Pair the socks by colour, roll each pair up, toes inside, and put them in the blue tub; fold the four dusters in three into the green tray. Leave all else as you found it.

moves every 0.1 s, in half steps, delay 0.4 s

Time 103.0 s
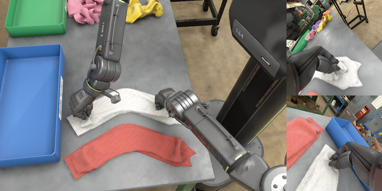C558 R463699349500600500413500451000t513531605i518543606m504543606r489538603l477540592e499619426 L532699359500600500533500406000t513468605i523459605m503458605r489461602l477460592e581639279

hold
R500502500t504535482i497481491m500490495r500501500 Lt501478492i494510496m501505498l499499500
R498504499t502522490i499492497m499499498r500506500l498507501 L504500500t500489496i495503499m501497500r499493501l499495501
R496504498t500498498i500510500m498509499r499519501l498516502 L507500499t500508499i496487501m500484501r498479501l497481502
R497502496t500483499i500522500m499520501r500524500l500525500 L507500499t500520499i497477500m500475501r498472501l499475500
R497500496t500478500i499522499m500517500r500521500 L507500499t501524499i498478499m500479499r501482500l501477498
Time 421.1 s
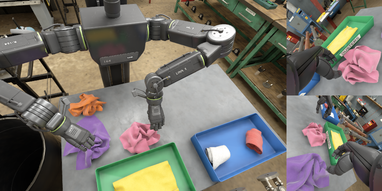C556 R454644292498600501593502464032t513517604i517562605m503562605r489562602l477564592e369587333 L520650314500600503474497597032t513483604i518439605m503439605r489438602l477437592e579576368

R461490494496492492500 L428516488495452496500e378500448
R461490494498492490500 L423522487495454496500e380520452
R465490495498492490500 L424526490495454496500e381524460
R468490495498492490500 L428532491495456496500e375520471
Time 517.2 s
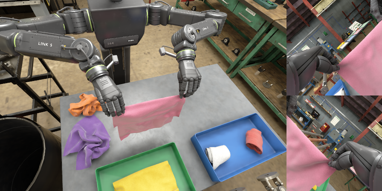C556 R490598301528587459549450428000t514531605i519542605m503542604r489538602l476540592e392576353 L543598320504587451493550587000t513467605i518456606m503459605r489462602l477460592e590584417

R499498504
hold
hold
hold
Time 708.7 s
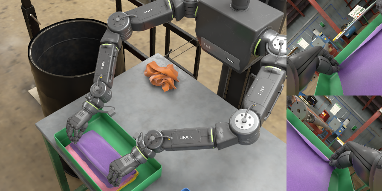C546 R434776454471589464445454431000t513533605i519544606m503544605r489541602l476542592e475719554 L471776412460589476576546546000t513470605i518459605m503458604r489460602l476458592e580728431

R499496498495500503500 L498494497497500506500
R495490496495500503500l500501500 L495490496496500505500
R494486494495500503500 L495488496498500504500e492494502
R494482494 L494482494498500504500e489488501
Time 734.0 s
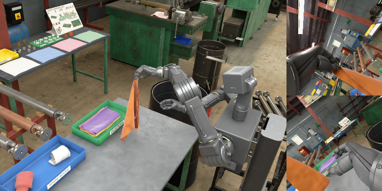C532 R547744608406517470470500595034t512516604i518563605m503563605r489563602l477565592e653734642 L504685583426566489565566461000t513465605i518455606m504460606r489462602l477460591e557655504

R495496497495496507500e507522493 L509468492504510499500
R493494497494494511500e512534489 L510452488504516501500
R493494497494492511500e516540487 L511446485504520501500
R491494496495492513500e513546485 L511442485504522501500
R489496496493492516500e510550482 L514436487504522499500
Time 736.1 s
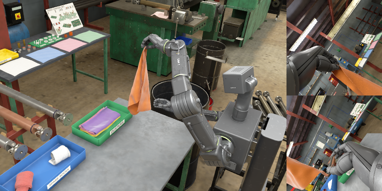C532 R538740607419472449447501585034t512516604i518563605m503563605r489563602l477565592e656772621 L514635577435564542532572439000t513465605i518455606m504460606r489462602l477460591e552653474

L507470493502512500500
L505484495502506500500
hold
hold
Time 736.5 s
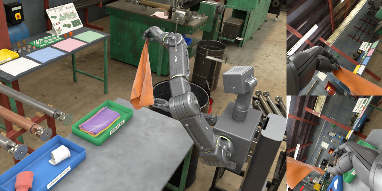C532 R536739607424464447443500582034t512516604i518563605m503563605r489563602l477565592e653777615 L516626576441563551524574437000t513465605i518455606m504460606r489462602l477460591e550654474

hold
hold
hold
hold
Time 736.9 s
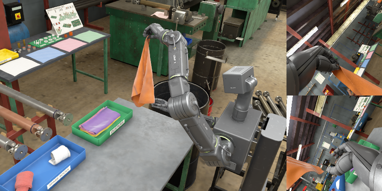C532 R536739607424463447442500582034t512516604i518563605m503563605r489563602l477565592e653778613 L516624576442562553523574437000t513465605i518455606m504460606r489462602l477460591e550654474

L504500497
hold
hold
L504498497
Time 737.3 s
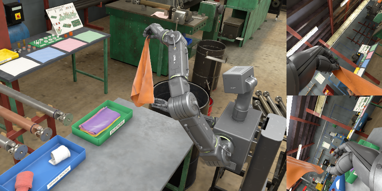C532 R536739607424463447442500582034t512516604i518563605m503563605r489563602l477565592e653778613 L516624576442562553523574437000t513465605i518455606m504460606r489462602l477460591e550654474

hold
hold
hold
hold
hold
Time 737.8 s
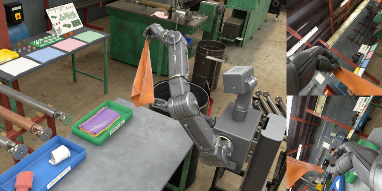C532 R536739607424463447442500582034t512516604i518563605m503563605r489563602l477565592e653778613 L516624576442562553523574437000t513465605i518455606m504460606r489462602l477460591e550654474

hold
hold
hold
R497496495498500502500t501497500i500502500m500502500r500503500l500503500e489512486 L504496497500494500500
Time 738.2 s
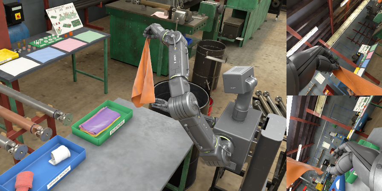C532 R536739607424463447442500582034t512516604i518563605m503563605r489563602l477565592e653778613 L516624576442562553523574437000t513465605i518455606m504460606r489462602l477460591e550654474

R492496489497500505500i500503500m500503500e483518475 L504492499500488500500
R487494486497502505500e475524468 L506490501500484500500
R487494484497502507500t500499500 L507488503500482502500
R487492484495502507500 L507488503500478502500e531480522
R484492483493502507500 L507488503500476502500e536478525
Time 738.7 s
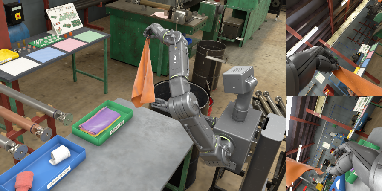C532 R536738606424462447442500582037t513515604i518564605m503564605r489564602l477566592e652779613 L516624576441562552524574437000t513465605i518455606m504460606r489462602l477460591e550654474

R482492481493502507500 L509486502500474500500
R481492477494502509500 L509486504500474500500
R481492477496502509500 L509484504500474500500
R479492478494504509500 L507484505500472502500
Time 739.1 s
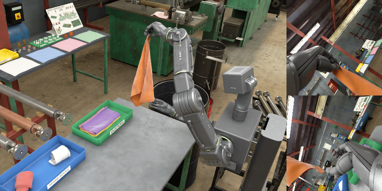C532 R533737604425458449443500582040t513513604i518566605m503566605r489566602l477567592e648783607 L517622576436562545531574440000t513465605i518455606m504460606r489462602l477460591e554651477

R479492478494504509500 L509484502500472502500e522496549
R481490477494502509500e460518437 L509484504500470502500e521498553
R481490477494502509500e463514440 L507486505500472500500e523498554
R481492479494502509500e464510442 L507486505500472500500
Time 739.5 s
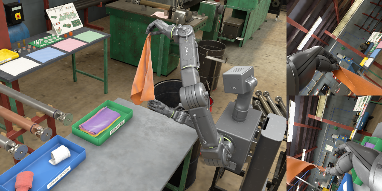C532 R530736601427452451444500583040t513513604i518566605m503566605r489566602l477567592e643787600 L517620577430563534540574446000t513465605i518455606m504460606r489462602l477460591e560648483

R481492479496502509500e466506446 L507486505500474502500
R482492481495502507500e467504450 L509486502500474502500
R484492483495504507500e470502453 L507486503500476502500
R484494483495504507500 L505488503500478502500
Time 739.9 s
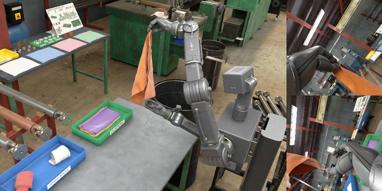C532 R526734597429446454446500584040t513513604i518566605m503566605r489566602l477567592e636790589 L518618578425562522548574453000t513465605i518455606m504460606r489462602l477460591e565647491

R487494484495502507500 L505488503500480502500
R489494486 L505490503500482502500e515516552
R494494489499500504500 Le506514538
hold
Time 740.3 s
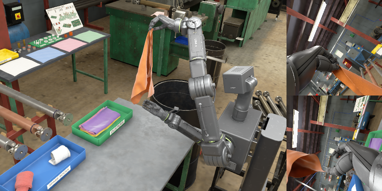C532 R523733595431441457447500585040t513513604i518566605m503566605r489566602l477567592e631791580 L519615578422562510554574461000t513465605i518455606m504460606r489462602l477460591e570647500

L502500498500498500500t501480492
L503498495
hold
hold
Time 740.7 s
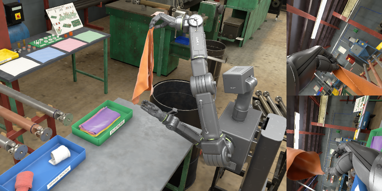C532 R521732593433438458448500585040t513513604i518566605m503566605r489566602l477567592e627791574 L519614579421562503557575466000t513465605i518455606m504460606r489462602l477460591e573650509

hold
hold
R502500500
R502500502
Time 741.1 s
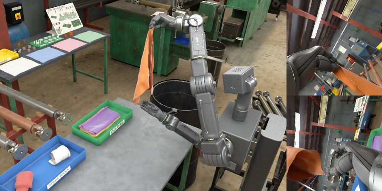C532 R521732592433438458448499585040t513513604i518566605m503566605r489566602l477567592e627791574 L519614579422562503558574466000t513464605i518455606m504460606r489462602l477460591e574650509

hold
hold
hold
hold
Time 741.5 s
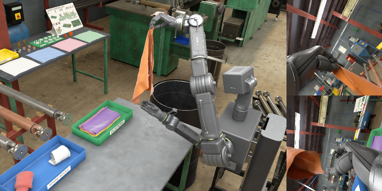C532 R521732593433438458448499585040t513513604i518566605m503566605r489566602l477567592e627791574 L519614579422562503558574466000t513464605i518455606m504460606r489462602l477460591e574650509

hold
hold
hold
hold
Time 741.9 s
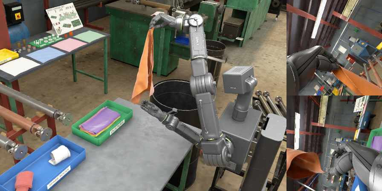C532 R521732593433438458448499585040t513513604i518566605m503566605r489566602l477567592e627791575 L519614579421562503557574466000t513464605i518455606m504460606r489462602l477460591e574650509

hold
hold
hold
hold
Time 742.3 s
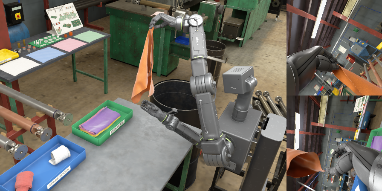C532 R521732593433438458448499585040t513513604i518566605m503566605r489566602l477567592e627791575 L519614579421562503558574466000t513464605i518455606m504460606r489462602l477460591e574650509

hold
hold
hold
hold
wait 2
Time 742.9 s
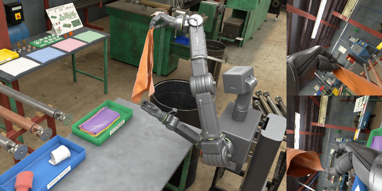C532 R521732593433438458448499585040t513513604i518566605m503566605r489566602l477567592e627791575 L519614579421562503558574466000t513464605i518455606m504460606r489462602l477460591e574650509

hold
hold
Re501498506
Re502498508
Re502498510
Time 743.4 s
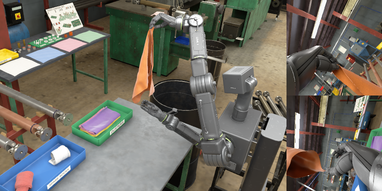C532 R521732593433438458448499585040t513513604i518566605m503566605r489566602l477567592e627791575 L519614579421562503558574466000t513464605i518455606m504460606r489462602l477460591e574650509

Re502498512
Re503498516
Re505498525
R502498498e508494549
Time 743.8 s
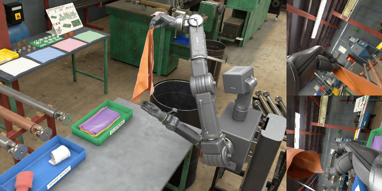C532 R521732593433438458448500585040t513513604i518566605m503566605r489566602l477567592e627791575 L519614579421562503557574466000t513464605i518455606m504460606r489462602l477460591e574650509

Re515486593
R499498496e502498522
R494496491498500502500e501492547
R487492484497502505500e503464653
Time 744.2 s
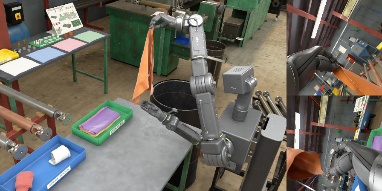C532 R521732593433438458448499585040t513513604i518566605m503566605r489566602l477567592e627791575 L519614579421562503557574466000t513464605i518455606m504460606r489462602l477460591e574650509

R478490480493504506500e491460653
R464498485488508500500e476454640
R451512492486510491500e463456599
R454504485488506492500e456468544
